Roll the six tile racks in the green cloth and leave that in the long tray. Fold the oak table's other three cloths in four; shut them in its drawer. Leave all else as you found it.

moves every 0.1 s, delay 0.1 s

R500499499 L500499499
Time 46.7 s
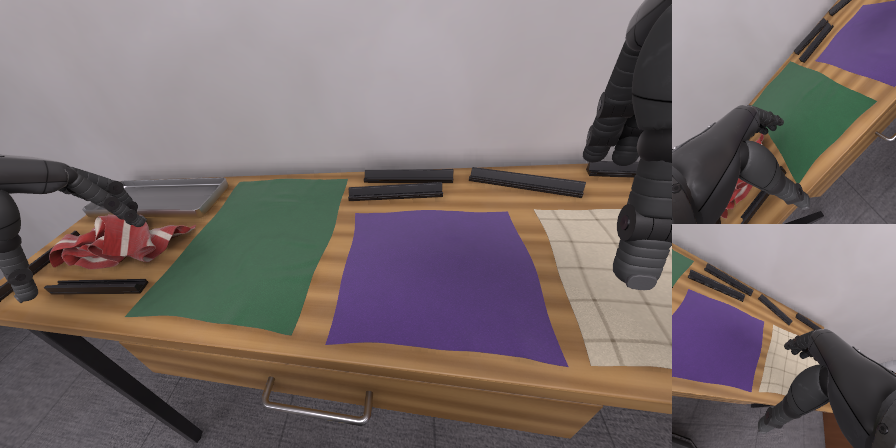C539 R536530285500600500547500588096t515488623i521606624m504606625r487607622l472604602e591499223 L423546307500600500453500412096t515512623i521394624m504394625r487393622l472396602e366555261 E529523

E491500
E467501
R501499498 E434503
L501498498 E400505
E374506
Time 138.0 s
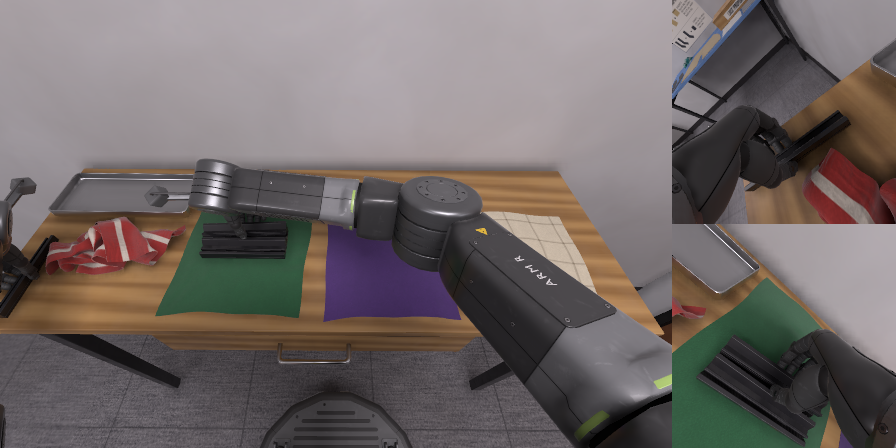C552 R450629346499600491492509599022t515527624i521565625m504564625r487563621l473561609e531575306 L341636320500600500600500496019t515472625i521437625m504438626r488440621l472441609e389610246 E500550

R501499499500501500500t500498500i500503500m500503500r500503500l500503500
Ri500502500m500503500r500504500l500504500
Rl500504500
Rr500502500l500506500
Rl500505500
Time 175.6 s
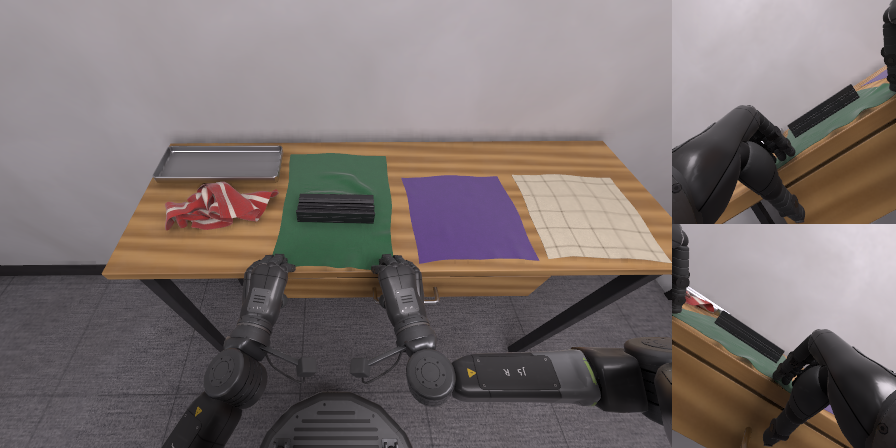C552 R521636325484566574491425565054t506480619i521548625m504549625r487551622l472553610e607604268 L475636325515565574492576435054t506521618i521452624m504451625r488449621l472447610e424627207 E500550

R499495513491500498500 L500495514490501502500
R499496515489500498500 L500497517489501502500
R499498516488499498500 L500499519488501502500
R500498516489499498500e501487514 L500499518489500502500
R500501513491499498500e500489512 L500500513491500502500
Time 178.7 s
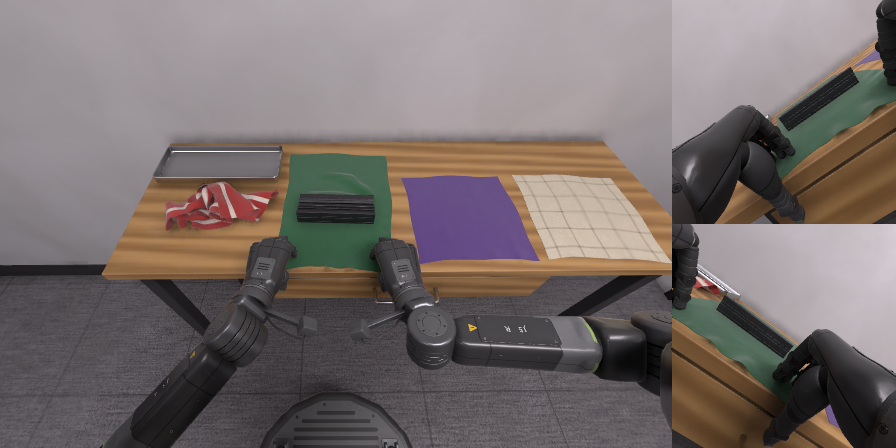C552 R521637332486579560488439578056t506480619i521549625m504553626r487551622l472553610e608600273 L475637332513579560489561421057t506521618i521451625m504447627r488449621l472447610e414628226 E500550

R500504494502500500500 L500503495502500500500
R500504495502500500500 L500503494502500500500
R500504495502500500500 L499503494503500500500
R500504495502500500500 L499503495503500499500
R500504494502500500500 L500503495503500499500
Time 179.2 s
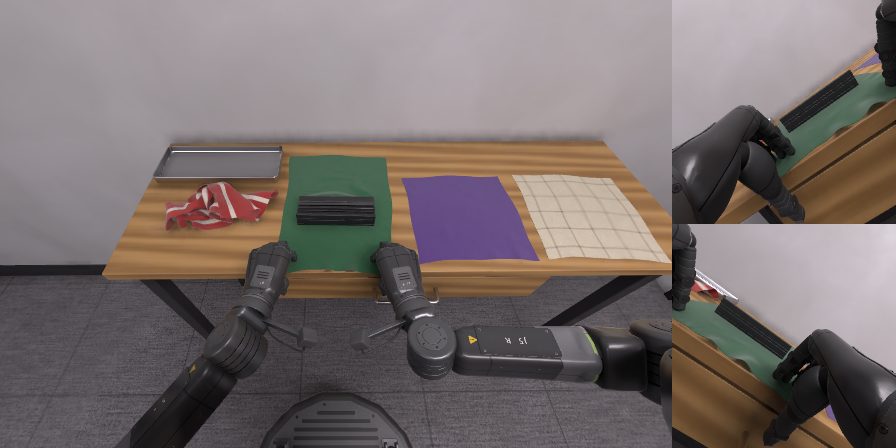C552 R521637330486576563488435575057t506480619i521550625m504553626r487551622l472553610e608601271 L475637330513576563489565424057t506521618i521451625m504447627r488449621l472447610e415628222 E500550

R500504494502500501500 L500503495502500499500
R500504494502500501500 L500503495502500500500
R500504495502500500500 L499503495502500500500
R500504495502500500500 L500503495503500500500
R500504495502500500500 L500503495
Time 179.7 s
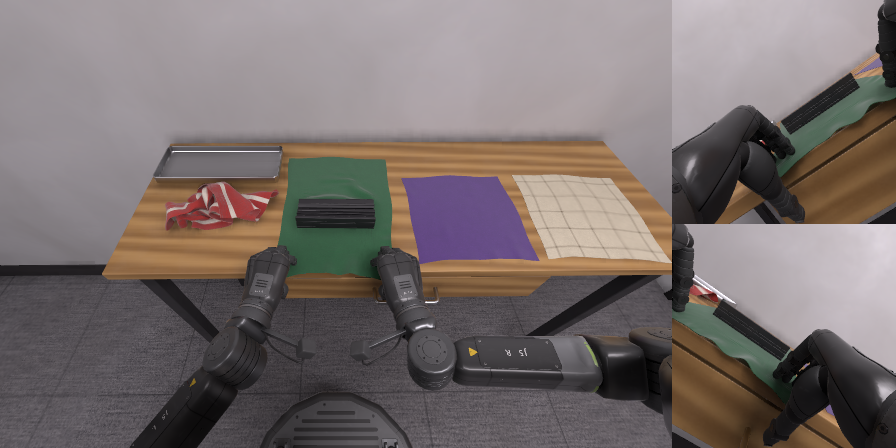C552 R521638328485573567489431572057t506480619i521550626m504553626r487551622l472553610e608603269 L475638328514573567490568428057t506521618i521450625m504447627r488449621l472447610e417628217 E500550

R500504495502500501500 L500503495502499499500
R500504495502500500500 L499503495502499499500
R500504495502500500500 L499503495503500499500
R500504494502500500500 L500503495503500500500
R500504495 L500503496502500500500
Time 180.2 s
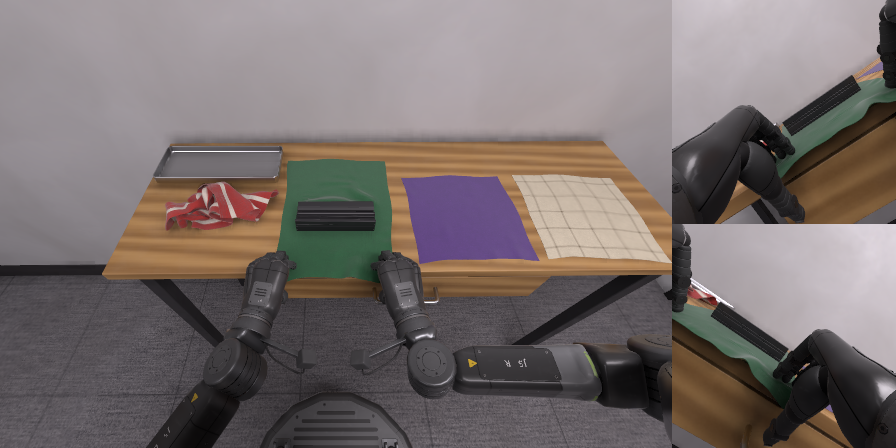C552 R521638326485569571490427568057t506480619i521551626m504553626r487551622l472553610e608604267 L475638325515569571491572432057t506521618i521450625m504447627r488449621l472447610e422627209 E500550

R499504496501500500500 L500503497501500500500
L499503498501500500500
R499504499500500500500
hold
hold
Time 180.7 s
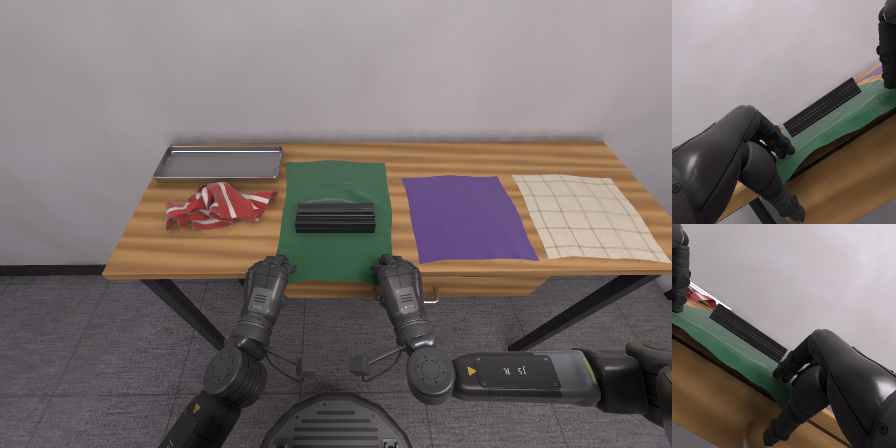C552 R521638325484567573490426566058t506480619i521551626m504553626r487551622l472553610e607605267 L475638324515567573491574434058t506521618i521449626m504447627r488449621l472447610e425627206 E500550

R500504499502500500500 L499501500503499499500e515500490
R500504498505500501500 L499502499506499498500e527499482
R500504497507500501500 L498502498508499498500e530498481
R500504496507500501500 L499503498507499499500
R499504497507501501500 L501504498506500499500e502499497
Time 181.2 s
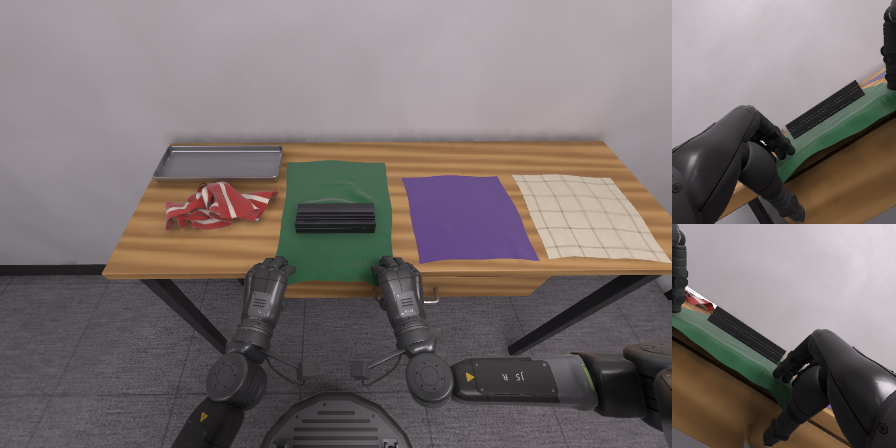C552 R521638324484561577491421561057t506480619i521551626m504552626r487551622l472553610e607606265 L475638324515560578493580440056t506521618i521451625m504449626r488449621l472447610e434626200 E500550

R499504498507501501500 L501504499506500499500e477500509
R499504498507500501500 L501503498507500499500
R499504497508500501500 L499503498508500498500
R499503497507500502500 L499503498508500498500e467498519
hold
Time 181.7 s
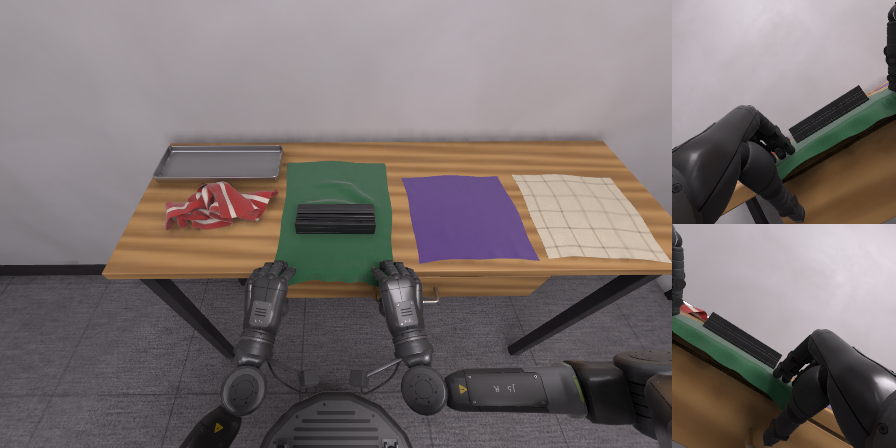C552 R521638323483550585494413550057t506480619i521551626m504552626r487551622l472553610e605609264 L475638323516550585495586450057t506521618i521450625m504448626r488449621l472447610e421626207 E500550

L500501500502500500500
R500502500500500500500 L500501500
hold
hold
hold
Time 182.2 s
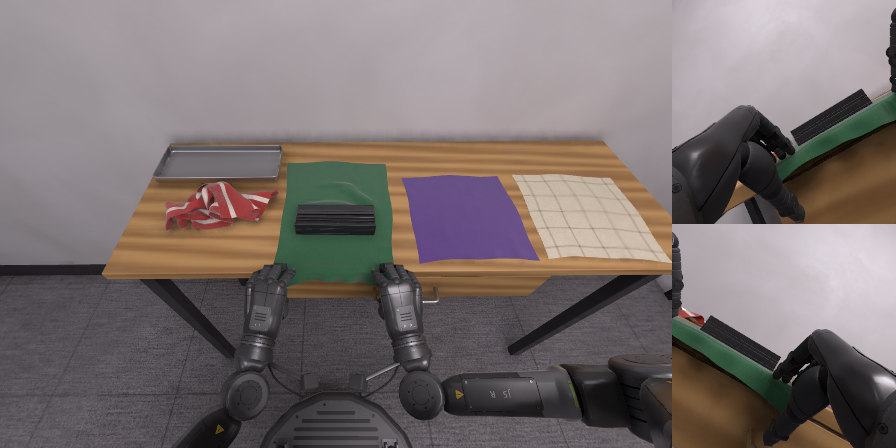C552 R521638323482547586495412547056t506480619i521549625m504552626r487551622l472553610e604610264 L475638322516547587496588453057t506521618i521450625m504448626r488449622l472447610e419626208 E500550

Rt501509504
Rt503514504
Rt504521506
Rt504526505
Rt503525503
Rt503527500
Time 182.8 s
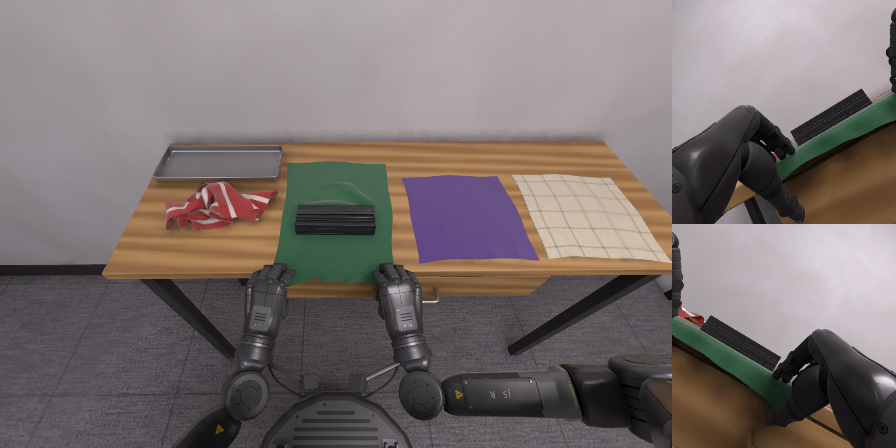C552 R521638323483547586495412547034t510502625i521549625m504552626r487551622l472553610e604610264 L475638322516547587495588453057t506521618i521450625m504448626r488449622l472447610e419626208 E500550

Rt504528497
Rt505527495
Rt504523494
Rt504519494
hold
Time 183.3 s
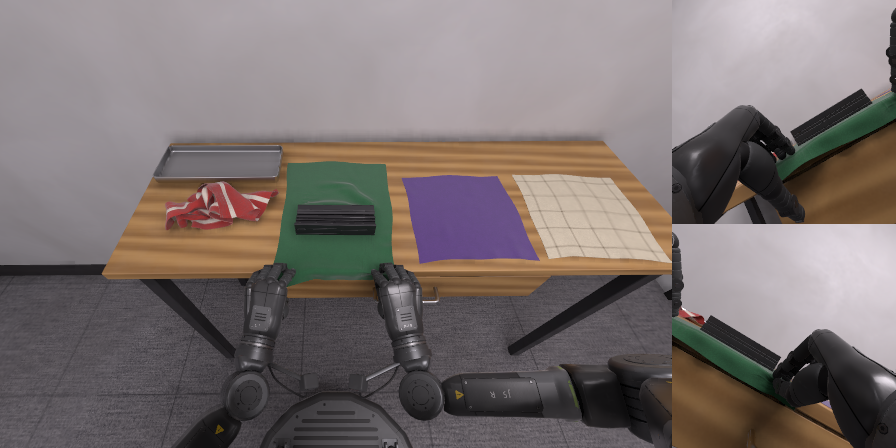C552 R521638322482547586495412547000t516542623i521551626m504553626r487551622l472553610e604610264 L475638322516547587495588453057t506521618i521450625m504448626r488449622l472447610e419626208 E500550

Rt502511496
Lt500501499
Lt501492503
Lt502488504
Lt503484505
Lt504476506
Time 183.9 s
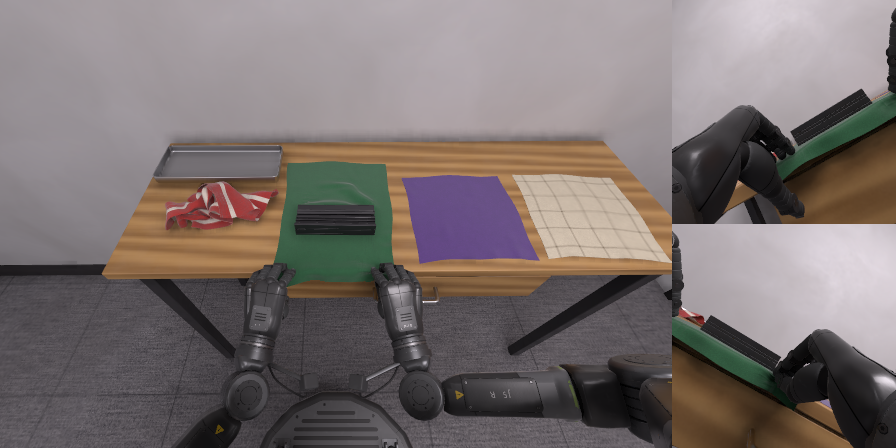C552 R521638322483547586495412547000t516546622i521553627m504553626r487551622l472553610e604610264 L475638322516547587495588453050t507514621i521450625m504448626r488449622l472447610e419626208 E500550

Lt503476504
Lt503473501
Lt504472498
Lt505473496
Lt504477495
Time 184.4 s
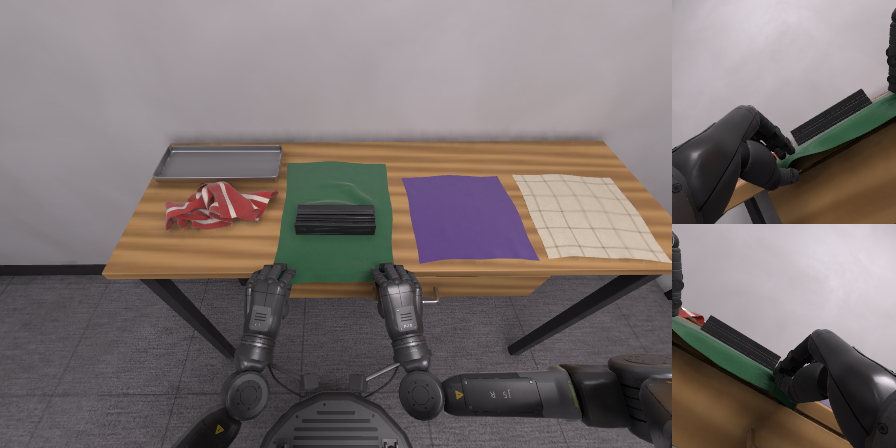C552 R521638322483547586495412547000t516546622i521553627m504553626r487551622l472553610e604610264 L475638322516547587495588453008t513472625i521450625m504448626r488449622l472447610e419626208 E500550

Lt504480494
Lt503483495
hold
Lt504482493
Rt498485503 Lt505481492
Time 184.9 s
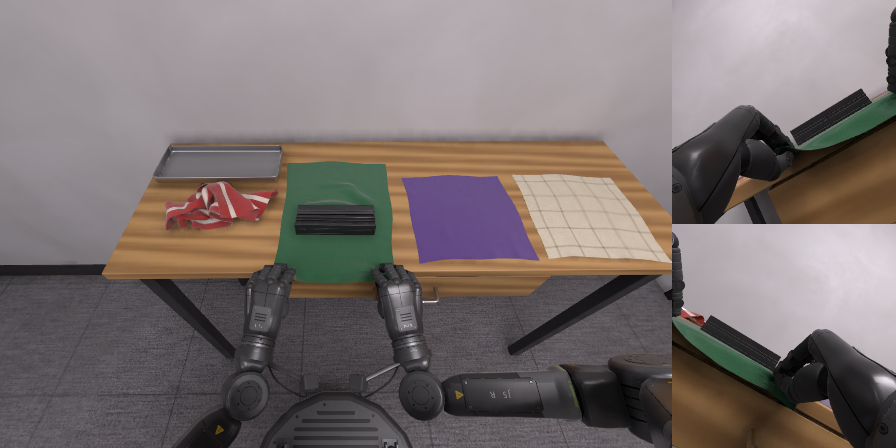C552 R521638323483547586495412547000t516546622i521553627m504553626r487551622l472553610e604610264 L475638322516548587495588453000t515457623i521446627m504448626r488449622l472447610e419626208 E500550

Rt498482503
Rt497477503
Rt495472502
Rt496476501
Rt497481500
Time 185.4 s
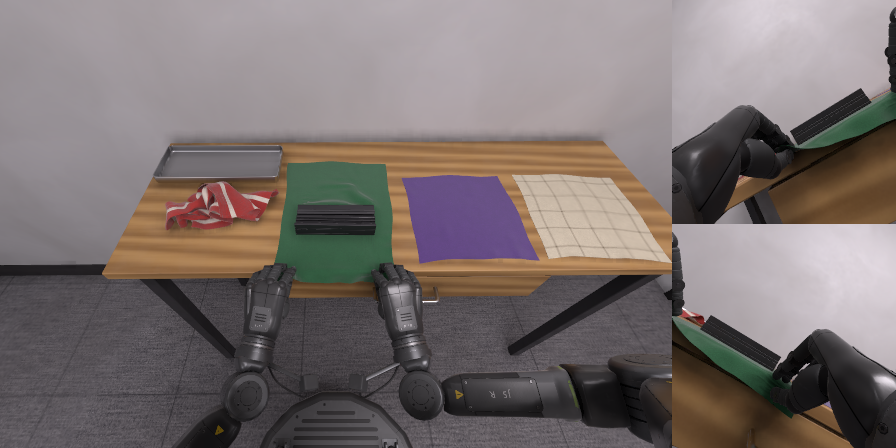C552 R521638323483547586495412547020t511516626i521549625m504552626r487551622l472553610e604610264 L475638322516548586495588452000t516455622i521444627m504447627r488449622l472447610e419626208 E500550

Rt498486499
Rt498489499
Rt498489498
Rt499491498
Rt499494498
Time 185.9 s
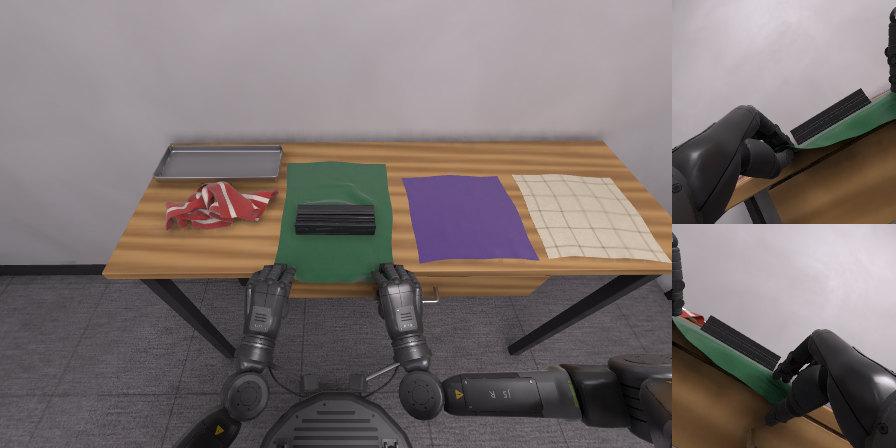C552 R521638323483547586495412547042t508494624i521549625m504552626r487551622l472553610e604610264 L475638322516548586495588452000t516455622i521444627m504447627r488449622l472447610e419626208 E500550

hold
hold
R500501501
R500500502499500499500
R500500504498500499500
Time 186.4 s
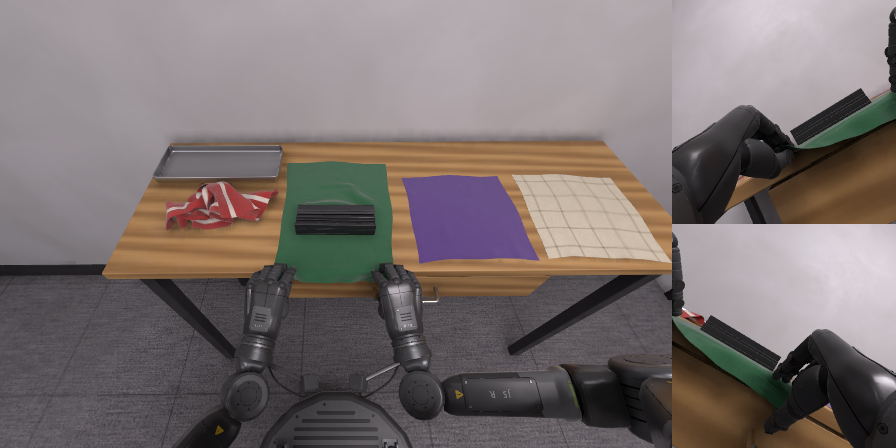C552 R521638323483548586495412547046t507490623i521548625m504552626r487551622l472553610e604609264 L475638322516548586495588452000t516455622i521444627m504447627r488449622l472447610e419626208 E500550

R500499505
R500499506498500499500
R501500506498500499500
R501500507497500499500
R501501508
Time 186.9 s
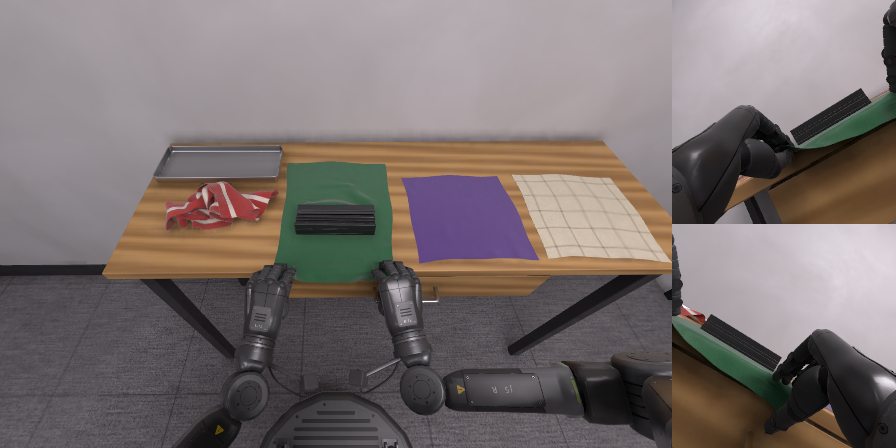C552 R521638324483550585493414550043t507489622i521546624m504549625r487551622l472553610e605608265 L475638322516548586495588453000t516455622i522444627m504447627r488449622l472447610e419626208 E500550

R500501509498500500500
R500502508498500500500
R500501505
R500501503498500499500
hold
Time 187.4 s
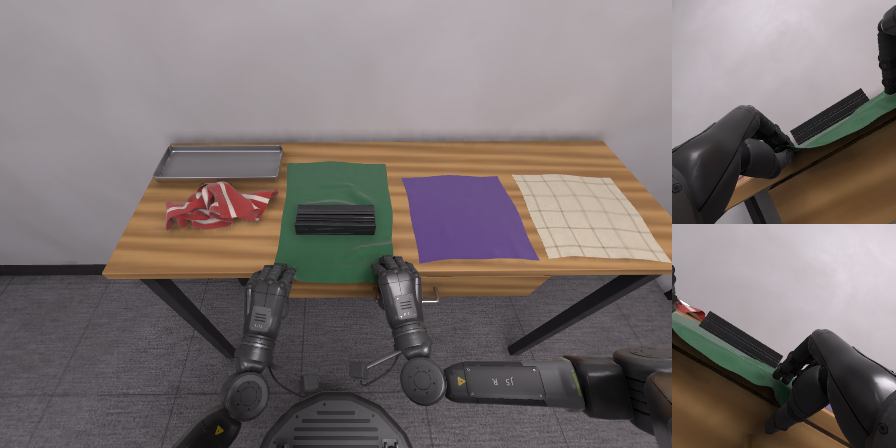C552 R521638326483553583493415552045t507489622i521549625m504550625r487551622l472553610e605608266 L475638322516548586495588452000t516455622i522444627m504447627r488449622l472447610e419626208 E500550

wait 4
Rt501502501
Rt503514502
Rt504524504
Rt503526503
Rt504527500
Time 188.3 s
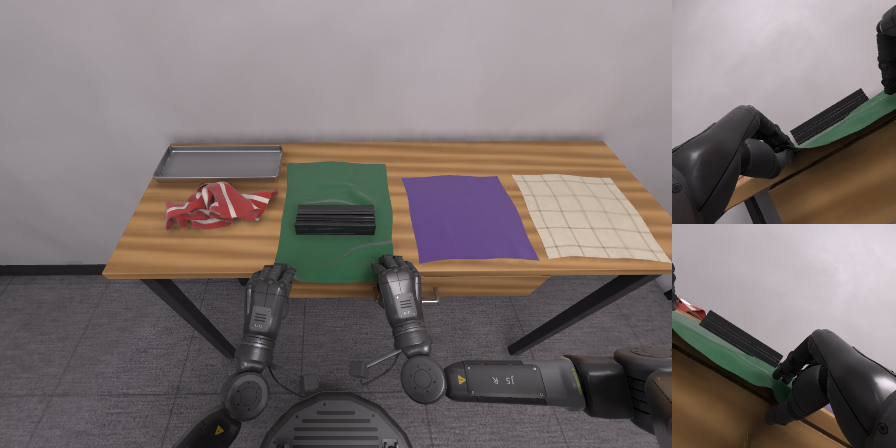C552 R521638327483553583493415553027t510507626i521549625m504550625r487551622l472553610e605608266 L475638322516548586495588452000t516455622i522444627m504447627r488449622l472447610e419626208 E500550

Rt504528497
Rt504530495
Rt504529493
Rt503529492
hold
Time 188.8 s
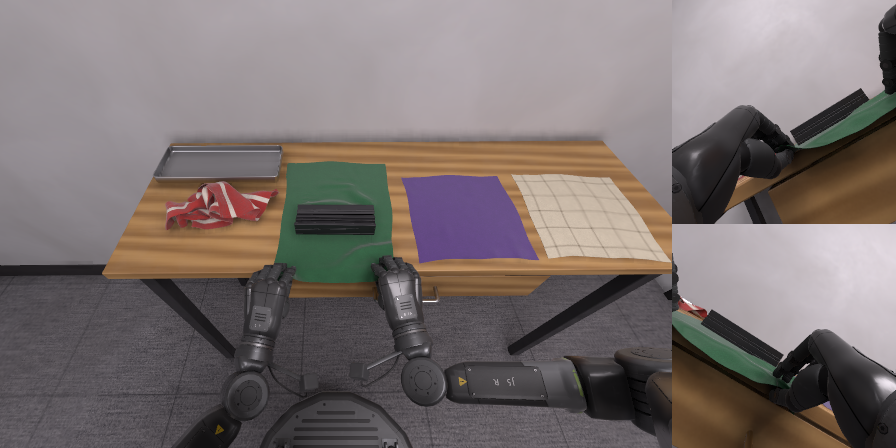C552 R521638326483554582493416554014t513523626i521551626m504552626r487551622l472553610e605608266 L475638323516548586495588453000t516455622i522444627m504447627r488449622l472447610e419626208 E500550

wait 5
R500499507502500500500
R499498506
R499498505
R499497504503500501500
R499497504
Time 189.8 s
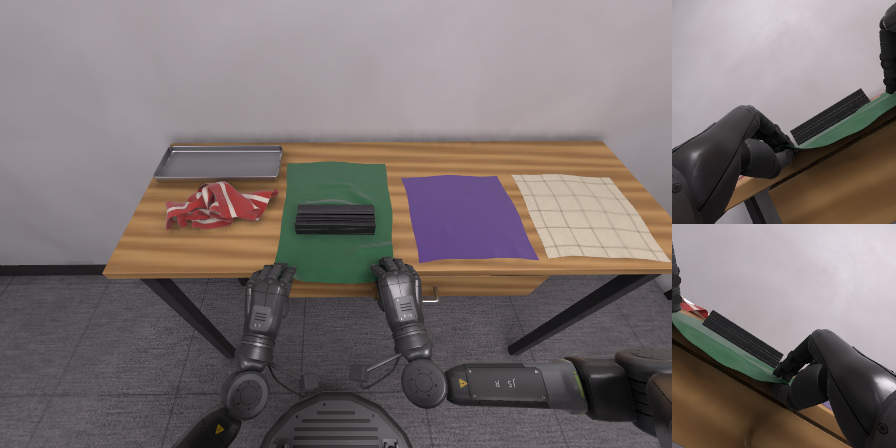C552 R521638325483554582493416554004t514532625i521551626m504552626r487551622l472553610e605608265 L475638323516548586495588453000t516455622i522444627m504447627r488449622l472447610e419626208 E500550

R500497504
R500497504t502519493
Rt502521492
Rt502521491
Rt503522490
Rt503522490
